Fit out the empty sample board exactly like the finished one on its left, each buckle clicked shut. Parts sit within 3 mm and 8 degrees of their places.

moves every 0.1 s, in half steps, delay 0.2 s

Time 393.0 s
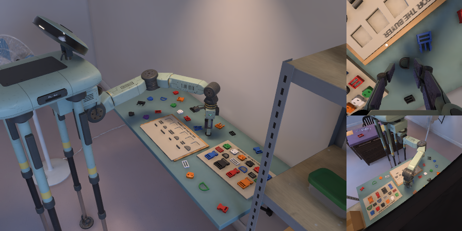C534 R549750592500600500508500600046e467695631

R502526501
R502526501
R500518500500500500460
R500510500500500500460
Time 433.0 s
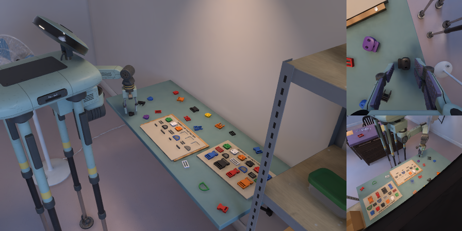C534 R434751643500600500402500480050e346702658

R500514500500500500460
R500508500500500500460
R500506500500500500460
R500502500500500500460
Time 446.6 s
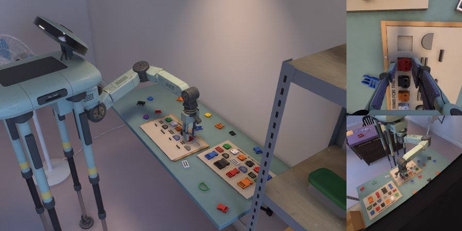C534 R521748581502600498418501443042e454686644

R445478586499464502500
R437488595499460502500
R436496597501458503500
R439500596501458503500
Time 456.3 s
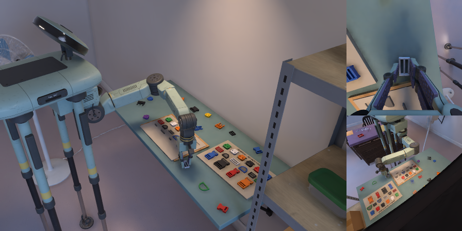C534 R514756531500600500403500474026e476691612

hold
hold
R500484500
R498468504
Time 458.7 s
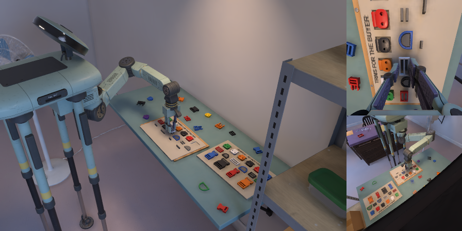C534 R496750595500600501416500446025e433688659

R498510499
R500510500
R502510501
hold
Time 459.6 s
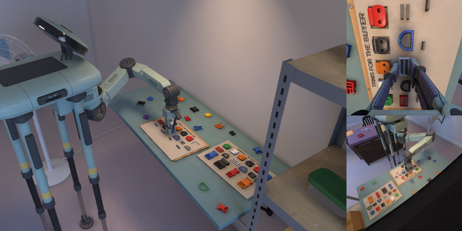C534 R496753595499600500416500446026e434689659

hold
hold
hold
R500484500
R501468503500498500533
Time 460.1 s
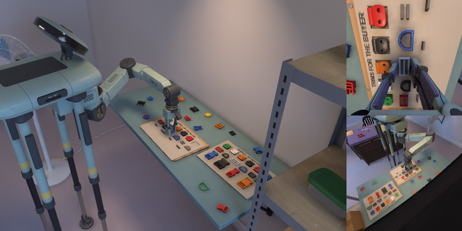C534 R497754595499600500416499446032e434689659

R508464518502488501500
R522468537502474501500
R539474564500454500500
R550480588501438498500
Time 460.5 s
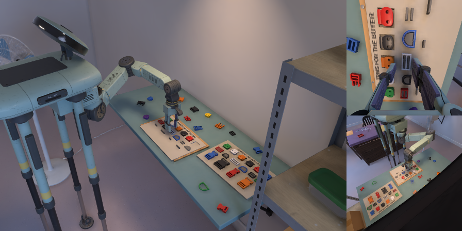C534 R499746599499600501422500438048e433686659

R556490601501430498500
R554496596501432498500e497504503
R555500596501432498500e504506500
R557502597501430498500
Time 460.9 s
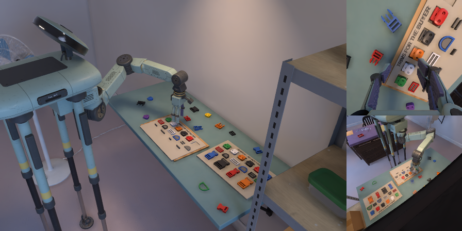C534 R510744618499600500460500408065e430685660

R557504597503430499500
R555508596503432499500
R557518599503432499500
R554530594501434498500
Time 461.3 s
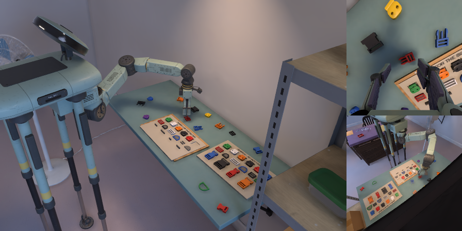C534 R522744639499600500511500401065e434686658

R544528572503448499500
R531520552503464499500
R516510524503482499500
hold
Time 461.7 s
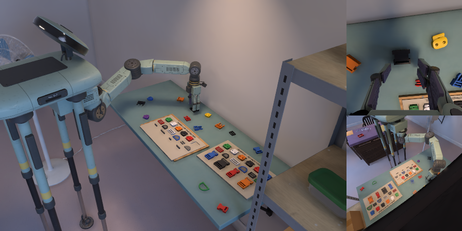C534 R531750656499600499548500412065e442690655

hold
R500500500501500498500
hold
R500502500
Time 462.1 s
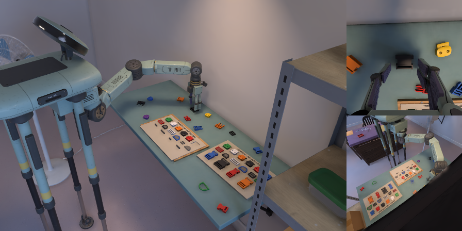C534 R532750656499600500551500414065e442690655

R503514499
R502528501501500498500
R502528501
R500518500498500499460
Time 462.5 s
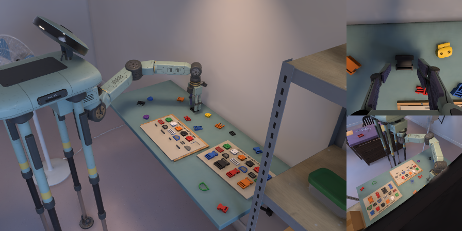C534 R532753657500600500551500414065e442692656

R501510498500500500460
R500506500500500500460
R500502500500500500460
R500500500500500500460
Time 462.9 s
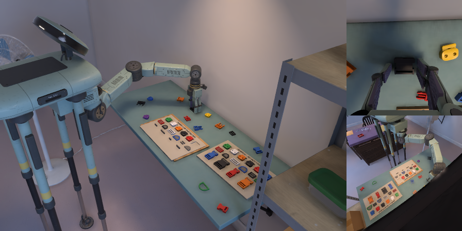C534 R532756657500600500551500414054e442693656

R500500500500500500460
R500500500500500500490
R500500500500500500490
R500500500500500500490
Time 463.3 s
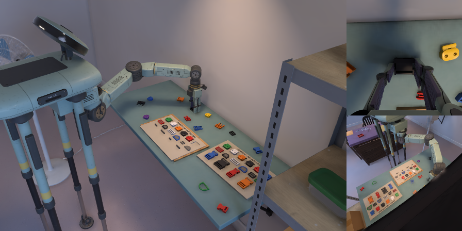C534 R532756657500600500551500414047e442693656

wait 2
R500484500
R499470497500502500500
R491468490500514500500
R482474480500530500500
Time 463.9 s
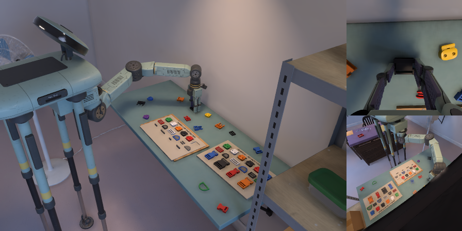C534 R532753656500600500550500414047e442691656

R473468465500550500500
R463460452500566500500
R459468446500574500500
R457488448499574502500
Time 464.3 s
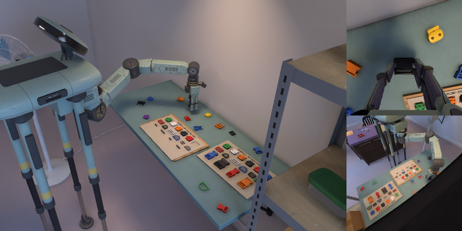C534 R527746649501600501517500401047e436687658

R457498448498576504500
R459500448499576502500
R457500446499576502500
R457500446499576502500
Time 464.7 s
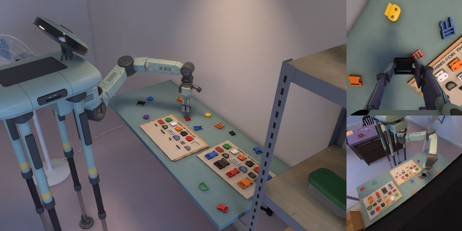C534 R517744638501600500461501408047e430686661

R459500446497576501500
R459502446497574501500
R457500446499574502500
R457500446499576502500
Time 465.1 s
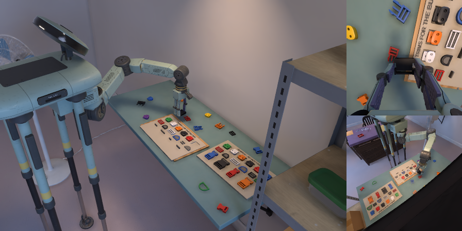C534 R508744626501600500418500443047e425688663

R457500446499576502500
R459500448499574502500
R459502448499576502500
R459502446499576502500
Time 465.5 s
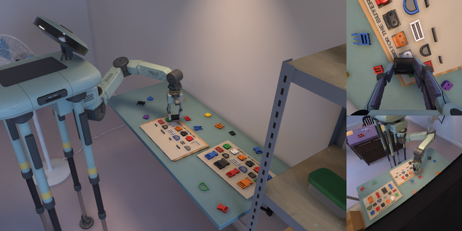C534 R499744614500600500400500497047e424690664

R457510446499576502500
R457518446500576500500
R459522448498574499500
R459522448497572501500
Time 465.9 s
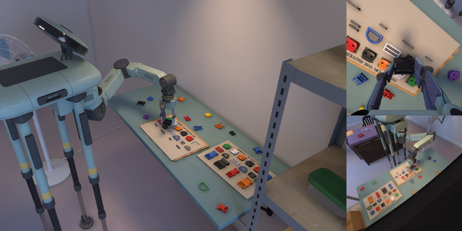C534 R490746603500600500414500551047e425694665

R467516458499558502500
R479510472499538502500
R491506485500520500500
R497502497
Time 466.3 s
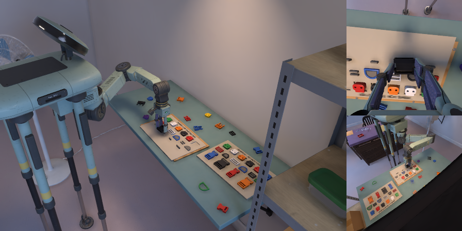C534 R483749594500600500444500583047e427698665

hold
hold
R498504499
R498506499499498502500
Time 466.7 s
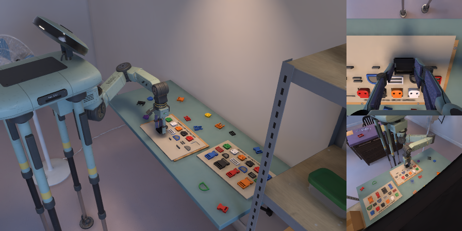C534 R482750593500600500446500584047e427699665

R498510499
R498514499
R500514500
R500512500
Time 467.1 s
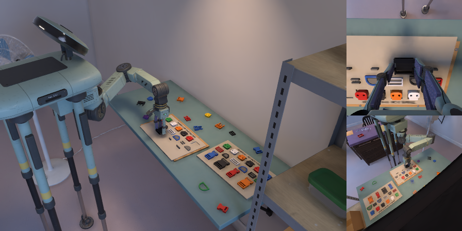C534 R482752593499600500446500584047e427700665

R500508500
hold
hold
R500500500500500500510
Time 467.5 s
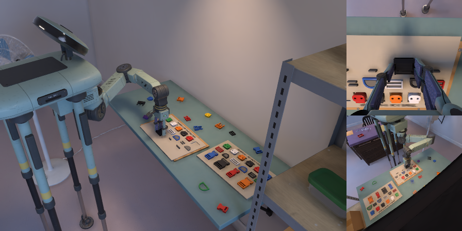C534 R482753593499600500446500584047e427701665

R500500500500500500506
hold
hold
hold
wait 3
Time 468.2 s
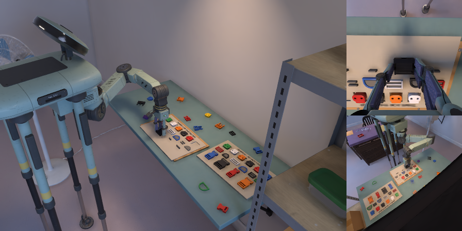C534 R482753593499600500446500584054e427700665

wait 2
R500486500
R498470504500500500511
R492462520500494500500
R482464544500488500500
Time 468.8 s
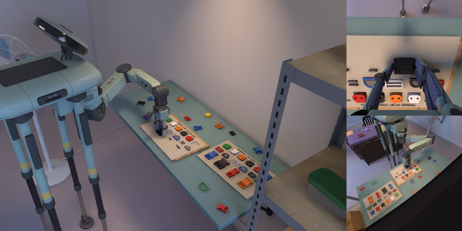C534 R482751593499600500446500584054e427699665

R468474578500482500500
R459482604500474500500e383490527
R455492615500470500500e369482519
R454498617502470501500e374492511
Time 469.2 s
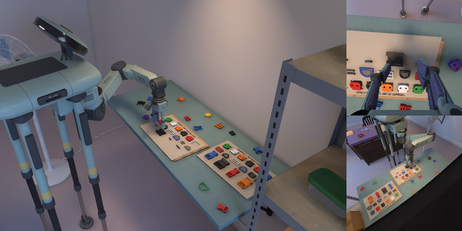C534 R477745606500600499437500578065e410697669

R452500617502472501500e384504502
R453500619502470501500e393512497
R453500619502470501500e403500488
R455500615502472501500e409478480
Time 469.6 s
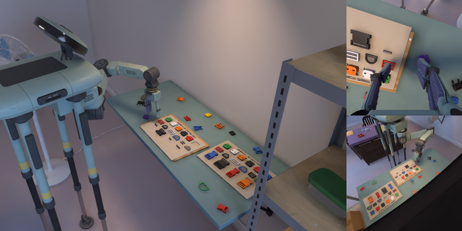C534 R467744631500600499422501562065e384697670

R455500614502472501500e425478478
R455502615502470501500
R455518615502470501500
R456532612502472501500
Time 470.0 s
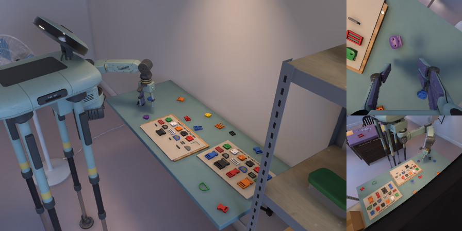C534 R457744656500600500410500543065e366695666

R465532590502478501500
R476522559502484501500
R490510530
hold
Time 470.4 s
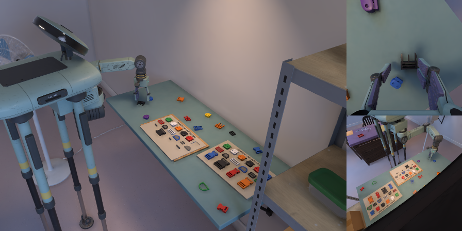C534 R448749678500600499403500526065e359699664

R502500501
hold
R501502498
R501514498
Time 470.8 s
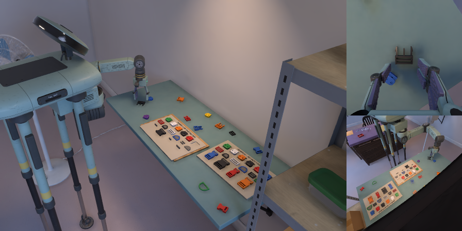C534 R447750680500600500403500524065e359699664

R501528498501498498500
R500528500
R500518500500500500460
R502510501500500500460
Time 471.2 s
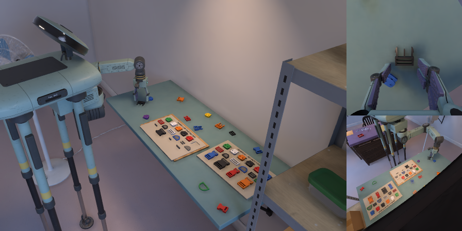C534 R447754680500600500403500523065e358702664

R502506501500500500460
R500502500500500500460
R500500500500500500460
R500500500500500500490
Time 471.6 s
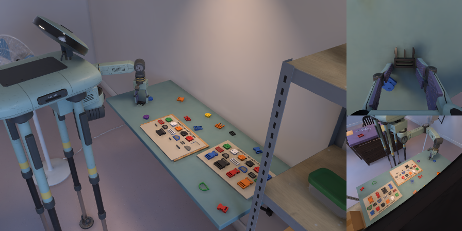C534 R448756680500600500403500523049e359702664

R500500500500500500490
R500500500500500500490
hold
hold
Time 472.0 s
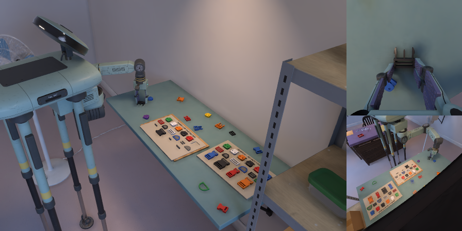C534 R448756680500600500403500523047e359702664

hold
R498484499
R500470496500498500500
R504464480500488500500
R507466462500474500500
R514462434500452500500
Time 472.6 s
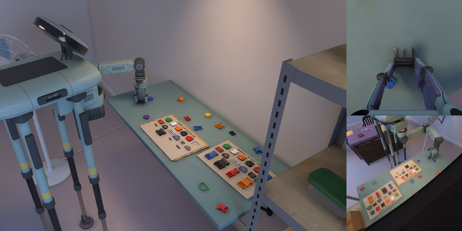C534 R448752679500600501402500521047e359699664

R518460410498436499500
R520476400498432499500
R520492400498430499500
R520500400498428499500
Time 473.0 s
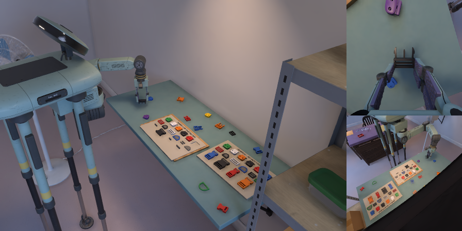C534 R451744664500600501401501484047e361691663

R520500398498428499500
R520500400498430499500e544468503
R520500398498428499500e553482509
R520502398498428499500e562492513
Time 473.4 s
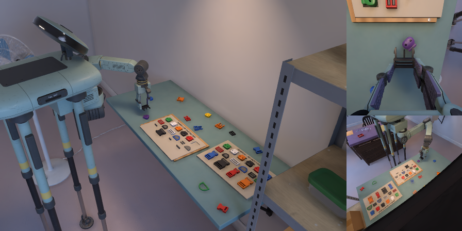C534 R455744642500600502423501436047e369682663

R521500396498428499500e572494514
R521500401498430499500e581500514
R520500400498430499500e591504511
R520504398498428499500e598498504
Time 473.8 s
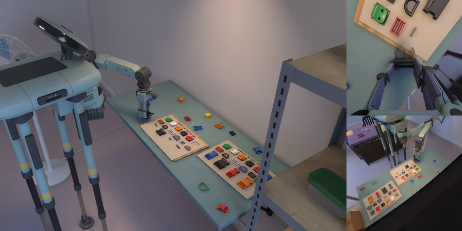C534 R459744620500600502467501406047e384680666

R520508398498428499500e608504499
R520518398498428499500e619518495
R519528402498430499500e615506483
R514526424498444499500e591504479
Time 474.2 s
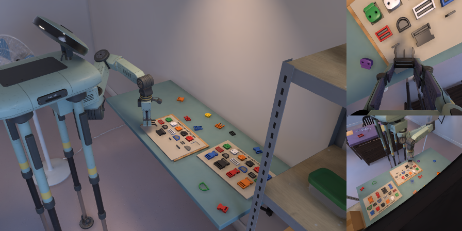C534 R463745598500600501519501402047e408681665

R511516448498462499500e564514485
R506508474498480499500e532514496
hold
hold
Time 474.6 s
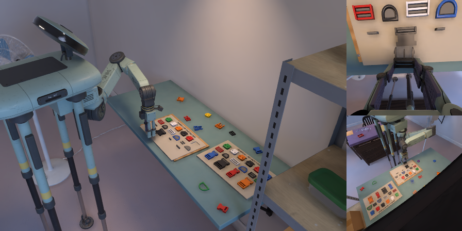C534 R466750584499600500552501415047e423682662

hold
R500508500
R500516500
R500518500
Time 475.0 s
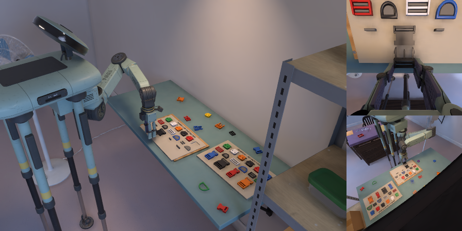C534 R466750583500600500554500416047e423683662

R500514500498498499500
R502508501
R504502502500500500500
R508500506
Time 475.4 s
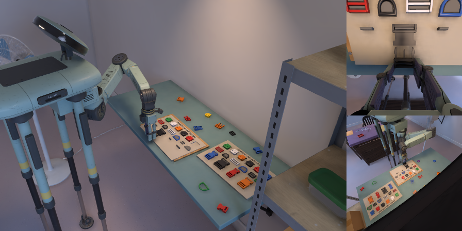C534 R466753583500600499554500416047e423684663

R512500507
R508500506
hold
hold
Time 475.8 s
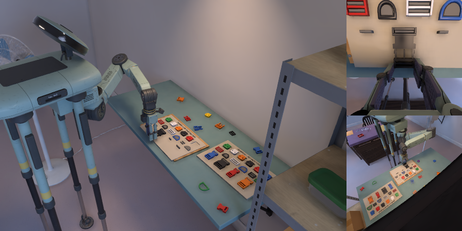C534 R468754584500600500554500416047e423684663

hold
hold
R508502506
R515502511
R519500512
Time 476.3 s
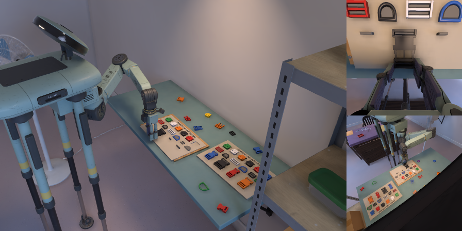C534 R469754585500600500554500416047e423684663

R519502512
R515502511
R510502506
R507502505
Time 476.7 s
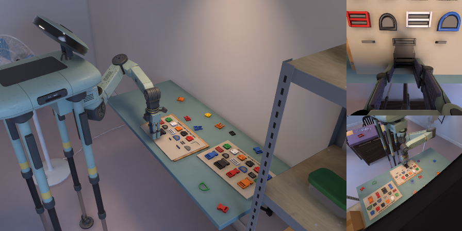C534 R472754587499600500554500416047e423685663

hold
R500502500
R497502497
R495500496
hold
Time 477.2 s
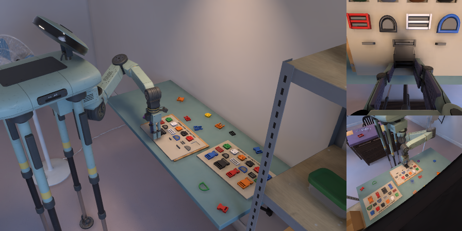C534 R473754587500600500554500416047e423685663

hold
hold
R498502499500500500510
R498502499500500500506
R500500500
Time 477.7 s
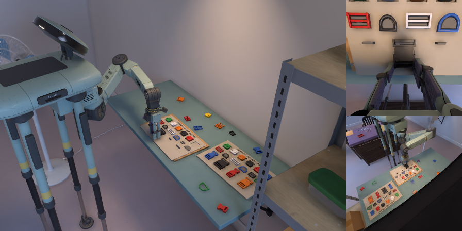C534 R472754587500600500554500416047e423685663

hold
hold
hold
R500482500
R500464500
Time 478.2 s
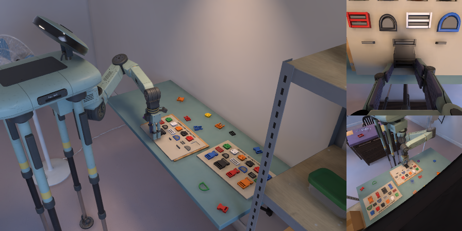C534 R472754587500600500554500416053e423685663

R500460500
R500466500
R500482500
R500494500
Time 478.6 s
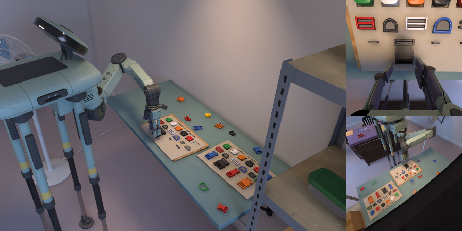C534 R472747587500600500554500416053e422681662

hold
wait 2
B499498500
B499495501
B498491502
